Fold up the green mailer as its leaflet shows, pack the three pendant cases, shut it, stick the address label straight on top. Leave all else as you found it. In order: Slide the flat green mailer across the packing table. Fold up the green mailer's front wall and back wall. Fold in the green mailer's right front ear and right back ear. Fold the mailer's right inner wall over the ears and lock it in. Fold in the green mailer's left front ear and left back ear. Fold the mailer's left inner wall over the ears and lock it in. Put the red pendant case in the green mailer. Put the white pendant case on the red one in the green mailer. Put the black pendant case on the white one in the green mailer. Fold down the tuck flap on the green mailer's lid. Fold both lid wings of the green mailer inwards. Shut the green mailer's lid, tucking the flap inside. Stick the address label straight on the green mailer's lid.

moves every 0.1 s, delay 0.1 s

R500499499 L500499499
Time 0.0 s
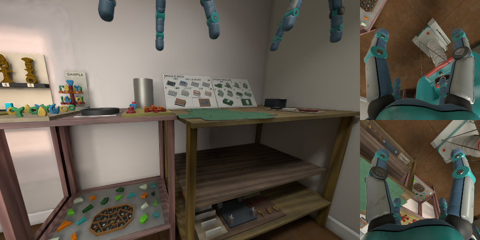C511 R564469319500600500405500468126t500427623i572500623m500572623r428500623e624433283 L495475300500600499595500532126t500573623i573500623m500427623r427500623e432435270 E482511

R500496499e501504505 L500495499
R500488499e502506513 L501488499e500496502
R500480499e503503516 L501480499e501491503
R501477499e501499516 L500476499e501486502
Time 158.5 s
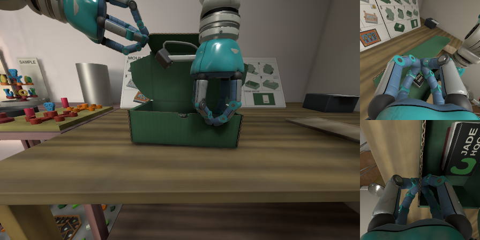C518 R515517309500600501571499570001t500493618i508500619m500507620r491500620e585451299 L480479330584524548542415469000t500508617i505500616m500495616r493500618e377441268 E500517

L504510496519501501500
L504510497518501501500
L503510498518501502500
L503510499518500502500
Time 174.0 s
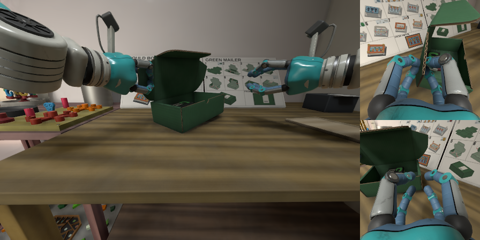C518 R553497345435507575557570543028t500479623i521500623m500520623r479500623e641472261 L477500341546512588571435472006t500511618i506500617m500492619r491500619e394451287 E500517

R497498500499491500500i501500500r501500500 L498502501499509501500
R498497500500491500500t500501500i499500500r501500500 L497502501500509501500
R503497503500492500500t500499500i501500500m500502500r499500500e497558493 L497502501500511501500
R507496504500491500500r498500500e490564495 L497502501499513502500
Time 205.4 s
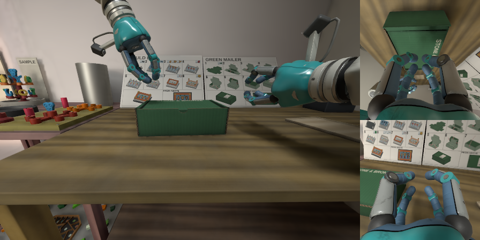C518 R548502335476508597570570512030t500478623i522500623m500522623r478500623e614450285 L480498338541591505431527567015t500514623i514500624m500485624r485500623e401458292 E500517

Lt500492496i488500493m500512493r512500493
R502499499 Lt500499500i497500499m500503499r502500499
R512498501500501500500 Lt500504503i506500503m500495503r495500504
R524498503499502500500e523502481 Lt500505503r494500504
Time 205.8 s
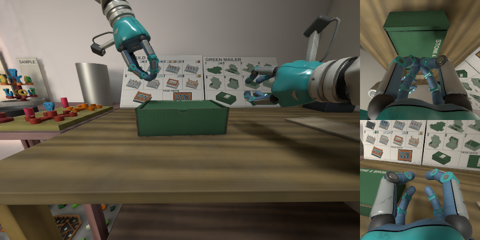C518 R548502335476508597570570512030t500478623i522500623m500522623r478500623e614450285 L480497339541591505431527567002t500508620i507500620m500493620r493500619e401458292 E500517

R537497505497504500500e536505468
R546497506496505500500e543509457
R550497507497504500500e537504454
R551498507497504500500e531503454
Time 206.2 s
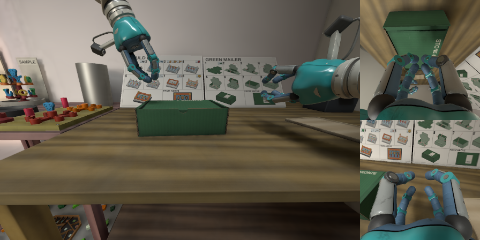C518 R563502337481511597571571506030t500478623i522500623m500522623r478500623e628451272 L480497339541591505431527567011t500513623i512500623m500488623r488500623e401458292 E500517

R550497507496505499500e526504455
R550497507496505499500e519503459 Lm500499500
R551497507496505500500
R550497507496504500500
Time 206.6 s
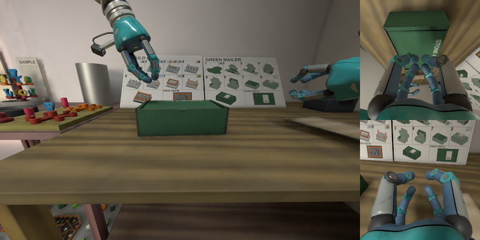C518 R582502341487516598571570498030t500478623i522500623m500522623r478500623e640453253 L480498339541591505431527567012t500513623i512500623m500488623r487500623e401458293 E500517

R550497508496504499500
R550497508497505499500
R551497507497505500500
R551498507496505500500
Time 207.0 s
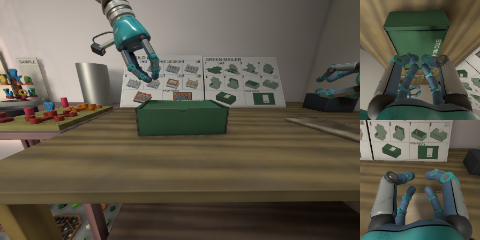C518 R604501345493522597571569489030t500478623i522500623m500522623r478500623e644454240 L480497339541591505431527567013t500513623i512500623m500487623r487500623e401458293 E500517

R550498507496505500500
R550497508496505499500
R550497508496505499500
R549497507497505500500
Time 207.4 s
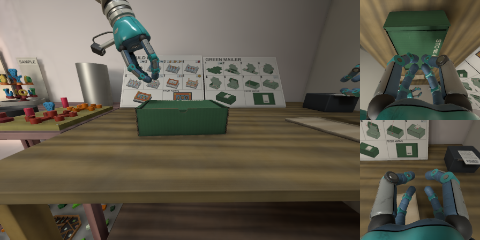C518 R629501349501528596571568479030t500478623i522500623m500522623r478500623e645454235 L480497339541591506431527567013t500513623i512500623m500487623r487500623e401458293 E500517

R550497507497505500500
R550498508496504499500
R549499509496504499500
R546500511496505499500
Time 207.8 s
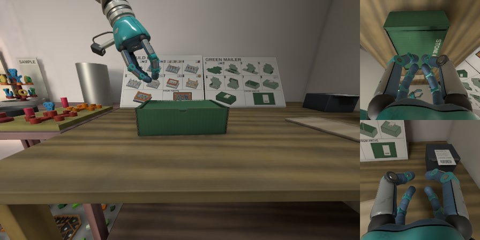C518 R649500353507533594569566472030t500478623i522500623m500522623r478500623e645455236 L480497339541591506431527567013t500513623i512500623m500487623r487500623e401458293 E500517

R534506514
R520512518499502500500
R515517518
R510514518500501500500
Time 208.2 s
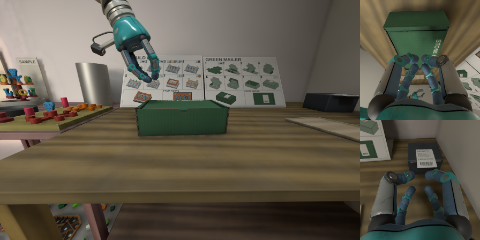C518 R667503360513537592568564465030t500478623i522500623m500522623r478500623e645459245 L480497339541591506431527567013t500513623i512500623m500487623r487500623e401458293 E500517

R506513516
R502509512
hold
R500499500
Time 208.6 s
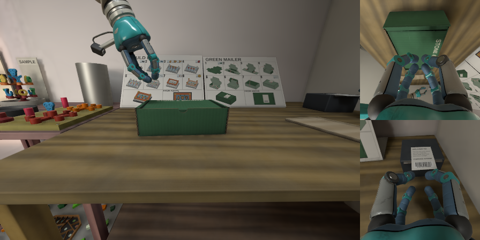C518 R670509367513537592568564464030t500478623i522500623m500522623r478500623e644466252 L480497339541591505431527567013t500513623i512500623m500487623r487500623e401458292 E500517

hold
hold
hold
R504500507500498500500t500501499i499500499m500498499r502500499
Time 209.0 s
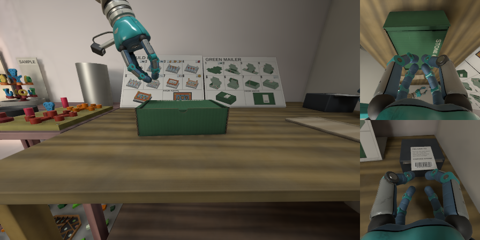C518 R670510367513537592568564464030t500478623i522500623m500522623r478500623e644467252 L480497339541591505431527567013t500513623i512500623m500487623r487500623e401458292 E500517

R509502515500497500500t500503500i497500500m500497500r503500500
R511504520500497500500t500507497i490500496m500489495r511500495
R509503521500497500500t500502500i498500500m500497500r503500500
R505501518500498500500t500504499i494500498m500493498r507500498
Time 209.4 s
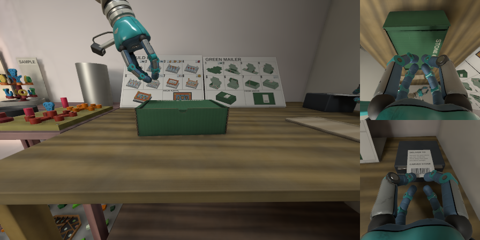C518 R673511375509537592569564467020t500483622i517500621m500516621r484500621e642473259 L480497339541591505431527567013t500513623i512500623m500487623r487500623e401458292 E500517

R502499513t500514493i481500489m500481489r519500489
R501497509t500501499i498500499m500497499r503500499
R500498505t500510495i486500493m500486492r514500492
R499500504t500517489i474500481m500475481r525500480
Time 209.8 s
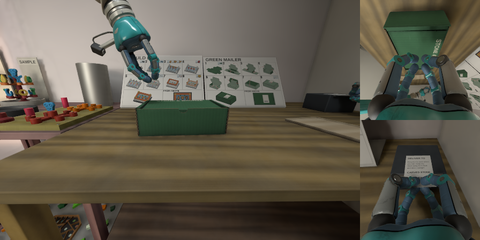C517 R674511380509537592570564468005t500489619i510500618m500508618r492500619e637478267 L480497339541591506431527567013t500513623i512500623m500487623r487500623e401458293 E500517

Rt500523482i468500471m500469472r531500470
R498502502t500519485m500471473r529500472
R498501500t500518485
R498497498i470500472
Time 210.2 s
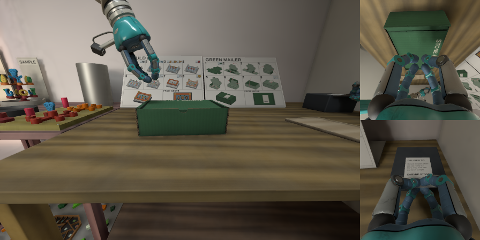C518 R674510380509537593570564468000t500494617i508500618m500506617r494500617e637478268 L480497339541591506431527567013t500513623i512500623m500487623r487500623e401458293 E500517

R498491495
R498484491
R500479488t500516487i472500475m500473476r527500475
R500480489t500511492i478500483m500479484r521500483
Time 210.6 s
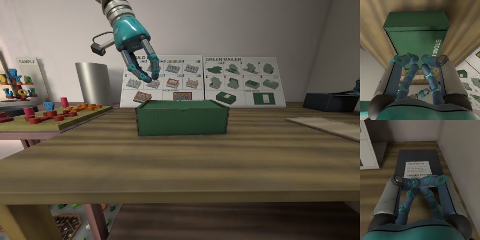C518 R674506378509537592570564468000t500494617i508500618m500506617r494500618e639474265 L480497339541591505431527567013t500513623i512500623m500487623r487500623e401458293 E500517

R499480491i479500484m500480485r520500484
R499483491
R500487493t500511492
R500491496
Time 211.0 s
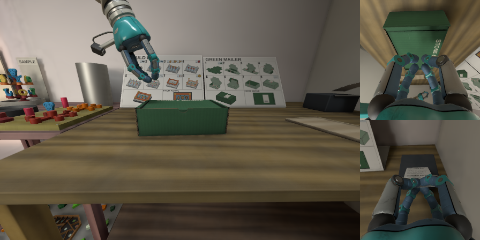C518 R674499374509537592570564468000t500494618i508500618m500506617r494500618e641468260 L480497339541591505431527567013t500513623i512500623m500487623r487500623e401458292 E500517

R500495498
hold
hold
R488499496 L506499509498500504500
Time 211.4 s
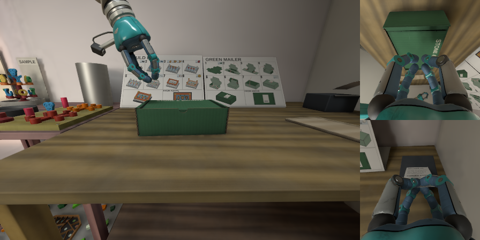C518 R674497374508537592570564468000t500494618i508500618m500506617r494500618e641466258 L480497339541591505431527567013t500513623i512500623m500487623r487500623e401458292 E500517

R476499494 L511499517497500507500
R473499493 L509499512497500506500
R473498493500499500500
R471497492 L499498499
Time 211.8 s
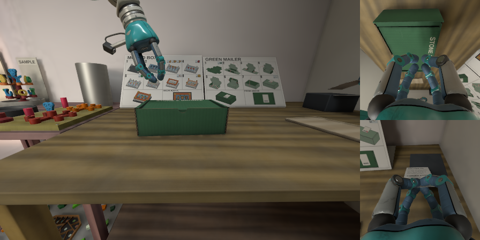C518 R664498371508537592570564468000t500494618i508500618m500506617r494500618e642461254 L483498343534594501429525566013t500513623i512500623m500487623r487500623e410457296 E500517

R471498492
R471499493
R471499493500499500500
R470498491e493480499
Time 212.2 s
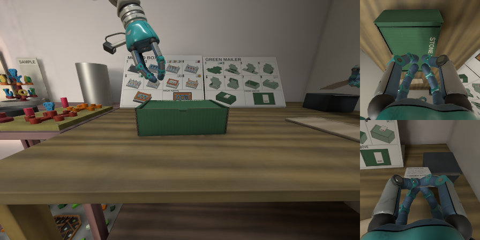C518 R651498368507537593570565469000t500494618i508500618m500506617r494500618e639450253 L483497343534594502429525566013t500513623i512500623m500487623r487500623e410457296 E500517

R465498490e496486496 L500499499
R459498489500499500500e499492494
R455500488e500495494
R452499488500499500500e500498497
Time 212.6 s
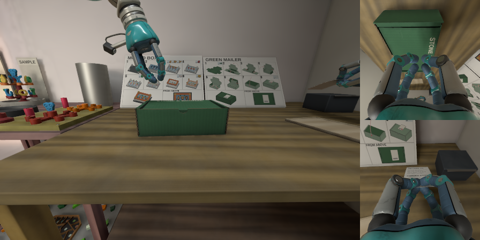C518 R635498364506537593570564470000t500494618i508500618m500506617r494500618e638444251 L483498344534594502429525566013t500513623i512500623m500487623r487500623e410457296 E500517

R449499488e501501499
R449499488500499500500e501504502
R449499487e500505506
R449499487500499500500e499506510
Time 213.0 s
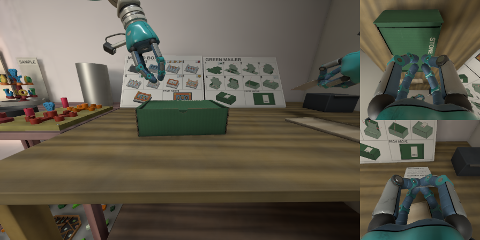C518 R616498359506537593570564470000t500494618i508500618m500506617r494500618e638444251 L483498344534594502429525566013t500513623i512500623m500487623r487500623e410457296 E500517

R448498488500498500500e497506514
R449499488e493503519
R450499488
R449499487500499500500
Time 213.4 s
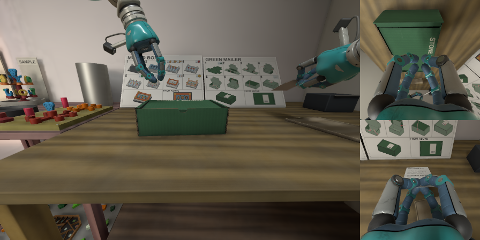C518 R591498353504538593571564471000t500494618i508500618m500506617r494500618e636446257 L483498344534594502429525566013t500513623i512500623m500487623r487500623e410457296 E500517

R448499487
R449498488500499500500
R449499488
R449499488500499500500
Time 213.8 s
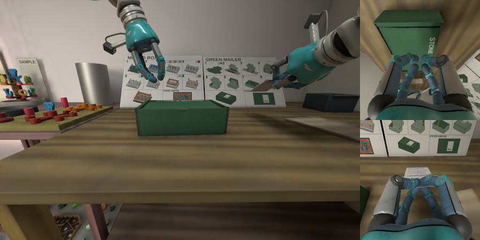C518 R569498347503538593572564472000t500494618i508500618m500506617r494500618e626443270 L483498344534594502429525566013t500513623i512500623m500487623r487500623e410457296 E500517

R449499487e460493533
R449498487501499501500e456493531
R449499487
R449499487500499500500
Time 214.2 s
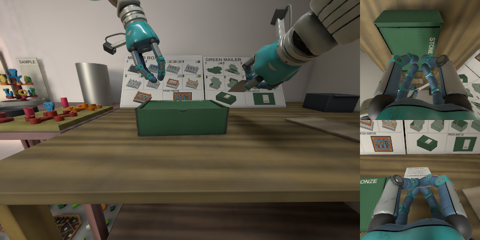C518 R547499342502537593572564473000t500494618i508500618m500506617r494500618e609440284 L483498344534594502429525566013t500513623i512500623m500487623r487500623e410457296 E500517

R449499487
R449499487500499500500
R449499487500499500500
R449499487500499500500e446497508
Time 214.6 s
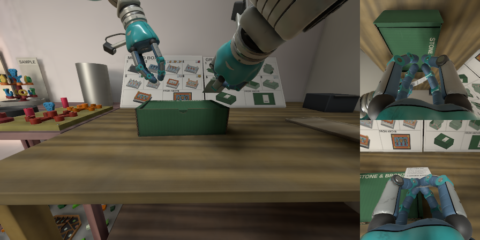C518 R527499337501537593572564474000t500494618i508500618m500506617r494500618e588440294 L483498344534594502429525566013t500513623i512500623m500487623r487500623e410457296 E500517

R452501488500499500500e448498504
R455503489e454505503
R468509492e466510503
R484515495
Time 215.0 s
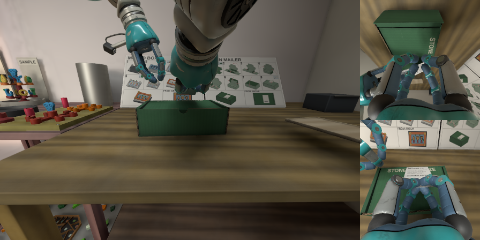C518 R504500331500538593572564474000t500494618i508500618m500506617r494500618e565441296 L483498344534594502429525566013t500513623i512500623m500487623r487500623e410457296 E500517

R496515498500499500500
R500511499
R501506499
hold
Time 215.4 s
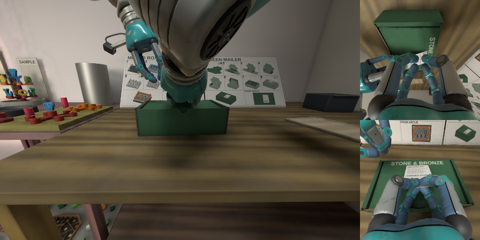C518 R502507331499538593573564475000t500494618i508500618m500506617r494500618e559445297 L483498344534594502429525566013t500513623i512500623m500487623r487500623e410457296 E500517

R500499499
hold
Li501500500m500499500r499500500
L504500499500500502500t500502500i503500500m500498500r498500500
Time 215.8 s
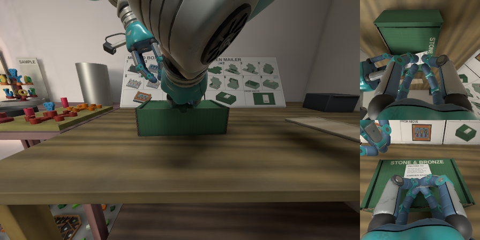C518 R502507331499538593573564475000t500494618i508500618m500506617r494500618e559445297 L483498344534594502429525566013t500513623i513500623m500487623r487500623e410457296 E500517

L511502499500500506500r498500500
L520505500500500511500e532491504
L527507501500500515500
L530509500500500517500t500502500i502500500m500498500r498500500
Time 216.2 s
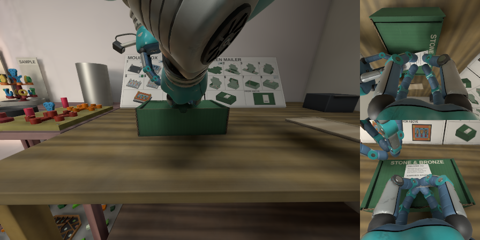C518 R502507331499538593573564475000t500494618i508500618m500506617r494500618e559446297 L488500344523597501427517566016t500515623i515500623m500485623r485500623e418455297 E500517

L530512499500500517500
R500499501 L524515499500500513500
R500498504 L514517498500500507500
R500498504 L505517498500500503500
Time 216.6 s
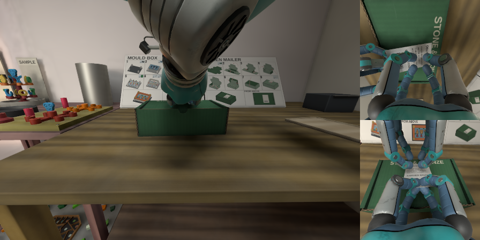C518 R502507331499538593573564475000t500494618i508500618m500506617r494500618e559446297 L499506344502600500425501566020t500517623i517500623m500484623r484500623e441455298 E500517

L501516498
L501513498
Rt500512491i477500482m500478483r522500482 L500511497i501500501m500498501
Rt500515488i474500478m500475479r525500478 L500509497i503500502m500496502
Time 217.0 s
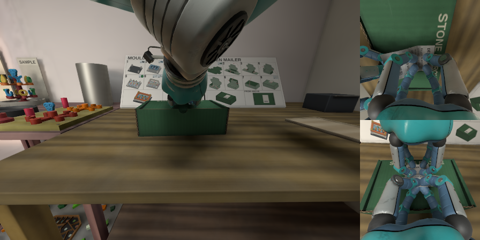C518 R502508332499538592573564474000t500493618i508500618m500506617r494500618e560446298 L500512344500600500425500566016t500517623i514500621m500487621r484500623e443458299 E500517

Rt500518485i471500473m500472474r528500473 L500508497i505500503m500494503
Rt500519484i470500471m500471472r529500471 Li506500504m500493504
Li507500504m500492504
Li508500505m500491505
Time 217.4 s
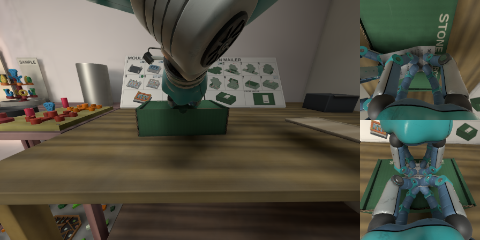C518 R502508332499539592573563474000t500494618i508500618m500506617r494500618e560446298 L500512344501600500425500566016t500517623i512500621m500488621r484500623e443459299 E500517

Li509500505m500490505
Li510500505m500489505
Rt500514489i475500479m500476480r524500479 Li511500505m500488506
R500496500t500508494i482500487m500483488r518500487 Li512500505m500487506
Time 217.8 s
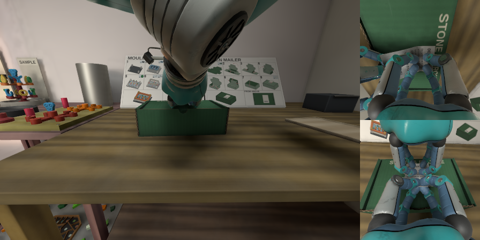C518 R502508332499539592573563474000t500494618i508500618m500506617r494500618e560446298 L500512344501600500425500566016t500517623i512500621m500488621r484500623e443459299 E500517

R500495499t500503498i490500493m500490494r510500493 Li513500506m500486506
R500495497t500499500i495500497m500495498r505500497 Li514500506m500485506
R500494492t500498501i499500499m500499500r502500499 Li515500506m500484506
R500494487t500497501i501500500m500501500r499500500 Li516500506m500483506
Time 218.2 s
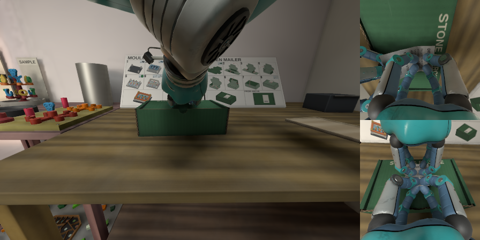C518 R502507331499538592573564474002t500491619i509500619m500507618r493500619e560446297 L500512344501600500425500566016t500517623i513500622m500487622r484500623e443459299 E500517

R500495484t500497502i502500501m500502501r498500501 Li515500505m500484505
R501496482t500496502i504500502m500504502r496500502 Lt500501500
R501496482t500498502i502500502m500502502r499500501
R500495484 Li505500501m500495502
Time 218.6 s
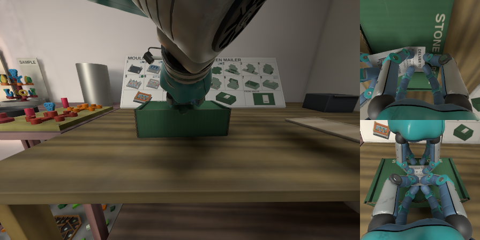C518 R503505325499537593573564475011t500487621i511500620m500511621r488500622e559444297 L500512343501600500425501566028t500517623i524500626m500475626r484500623e443459299 E500517

R501495488500497500500i501500500r502500499 Li502500501m500499501
R502495493500493500500 Li500500501m500501500
R504494496499488501500i501500500 Li498500500m500503500
R506494497499483501500t500498501i502500501m500501500r503500498 Li497500500m500504500
